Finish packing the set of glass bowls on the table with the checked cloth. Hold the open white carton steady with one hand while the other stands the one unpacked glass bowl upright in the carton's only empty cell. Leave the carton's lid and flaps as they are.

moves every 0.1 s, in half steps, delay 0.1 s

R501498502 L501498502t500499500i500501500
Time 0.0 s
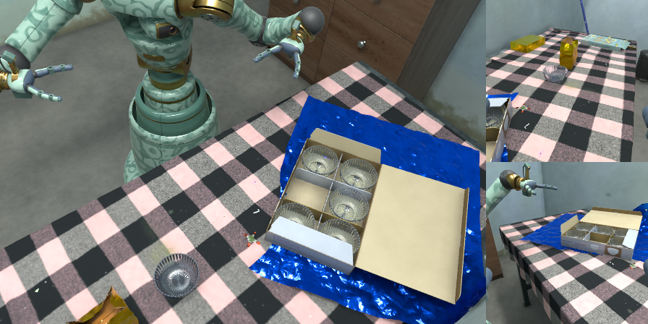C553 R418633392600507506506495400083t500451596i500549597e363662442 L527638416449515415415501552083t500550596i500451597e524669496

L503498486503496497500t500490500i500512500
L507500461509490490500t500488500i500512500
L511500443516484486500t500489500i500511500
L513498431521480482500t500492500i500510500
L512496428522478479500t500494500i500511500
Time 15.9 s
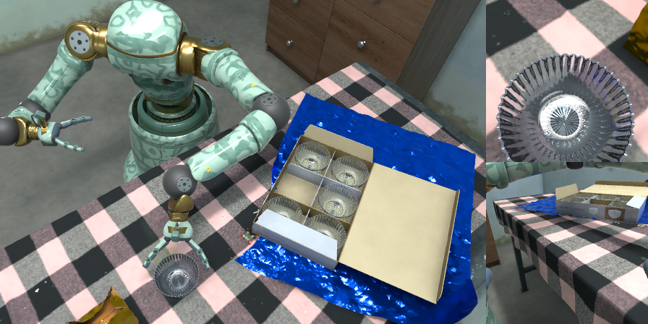C553 R418671392600507506506496400083t500450596i500549597e362704439 L477687317498567426400500503083t500561589i500440590e523650393

L500522494t500491505i500507504
L501516497t500498502i500502501
L501508502t500497501i500509504
Lt500502499i500499500
Lt500502499i500498499
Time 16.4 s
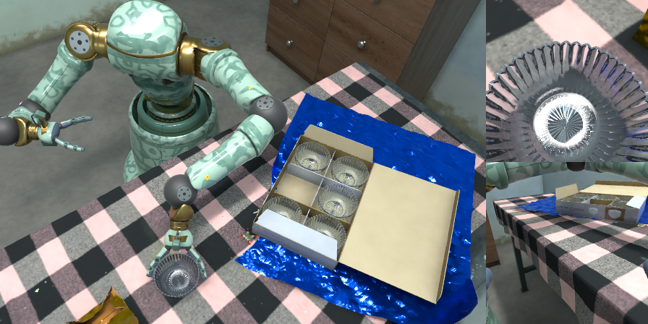C553 R418671392600507506506496400083t500450596i500549597e362704439 L477691316497567426400500503083t500555593i500447594e522651392

L501498502
Lt500495503i500505503
Lt500493504i500505503
hold
Lt500499500
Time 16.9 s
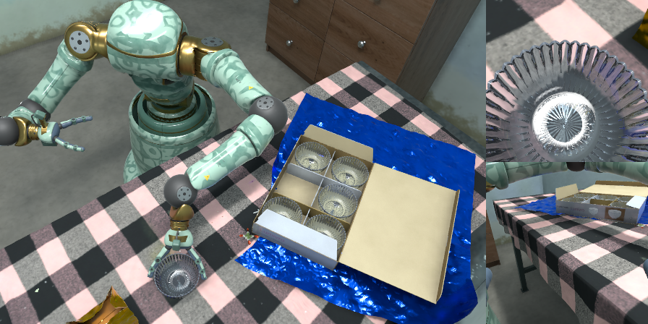C553 R418671392600507506506496400083t500450596i500549597e362704439 L477691316497567426400500503083t500553594i500447594e522651392

Lt500496502i500510504
Lt500494503i500513505
Lt500492503i500513504
Lt500491503i500511504
hold
Lt500491503i500513504
Lt500491504i500516505
Lt500490504i500518505
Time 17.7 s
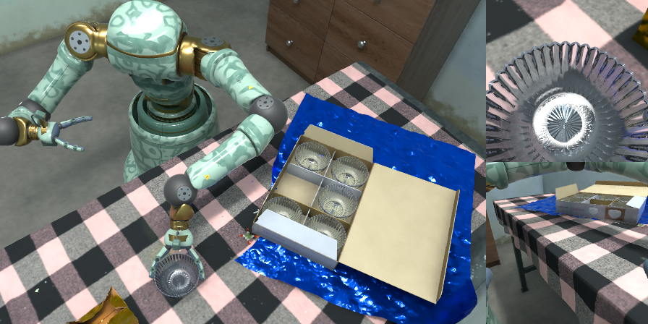C553 R418671392600507506506496400083t500450596i500549597e362704439 L477691316497567426400500503083t500550595i500450596e522651392

Lt500489504i500518505
R503498501t500502500i500497500 Lt500487504i500519505
R516500498493500505500t500512500i500488500 L501492502t500484504i500522505
R536500493485500512500t500512500 L503478501t500484505i500525505
R553502489478502516500t500510499i500490499 L509464507t500483504i500526504
R564502487475502518500t500507499i500490499 L514452516t500482504i500528504
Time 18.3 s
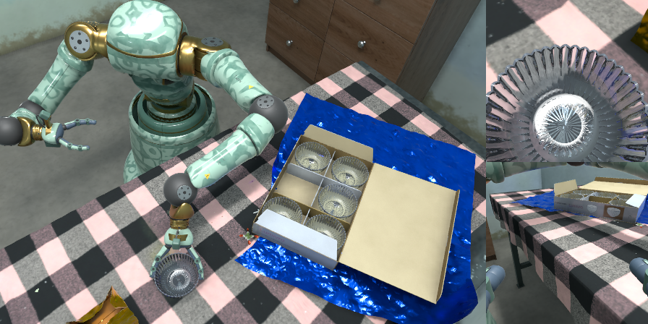C553 R423672390599513505507489401065t500462597i500538597e364704435 L477688316498567426400500503083t500549596i500452597e523650393

R571502485471504519500t500505500i500489500 L525446527500496500500t500481504i500530504
R577504483469504520500t500505500i500488500 L538446535500494500500
R581506483469504520500t500505500i500488500 L551454545500492500500
R583506482466504519500t500506500i500495500 L558462553500488500500
R583506482466504517500t500507500i500495500 L562470558500488500500
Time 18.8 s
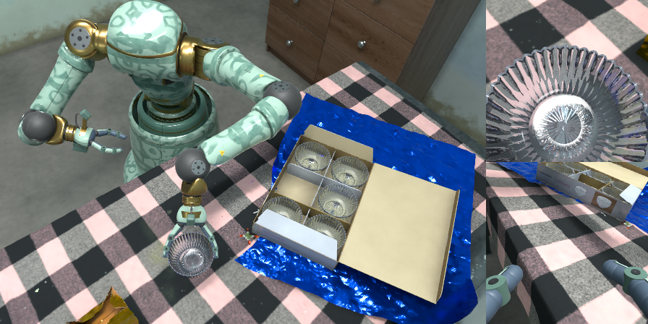C553 R443673385595531496508463407041t500471596i500522597e373701422 L487676325501567426400500498083t500549596i500452597e534645402

R585506482466504517500t500508500 L564476558500488500500
R587506481465504515500t500502500i500495499 L566480559500488500500
R587508481464504513500t500507499i500487497 L566484559500488500500
R589508482464502513500t500502500i500497500 L565486561500490500500
R589508482464502513500t500503500i500504501 L565488561500490500500
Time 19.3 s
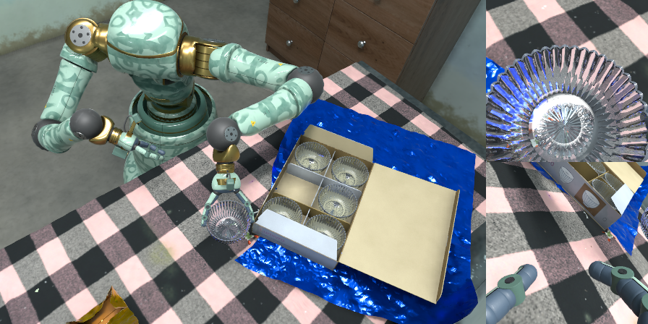C553 R465676380590540482512439421026t500478596i500515596e384698413 L504671339509567426401500488083t500549596i500452597e545648414

R591510480464500511500 L564492560500488500500
R592512479465498509500 L564494560499488498500
R592512479465498509500 L566494559499488498500
R594514478462496507500 L566496559500488500500
R592516477464494507500 L562500558500490500500
